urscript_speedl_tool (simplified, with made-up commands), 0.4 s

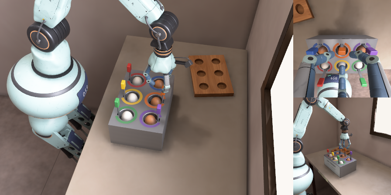R 47 869 834, -1 100 0, -67 0 -75, 43, tips 0 -30 146, 25 15 146, -25 15 147. Base. Camera 1088, 0 75 66, 100 1 0

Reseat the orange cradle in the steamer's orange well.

speedl(in_tool([0.002, -0.005, 0.058, 0.00, -0.01, -0.02]), a=5)
rq_move(175)
set_thumb([0.000, 0.000, 0.000])
set_index([0.000, 0.000, 0.000])
set_middle([0.000, 0.000, 0.000])
set_base([0.000, 0.000, 0.000])
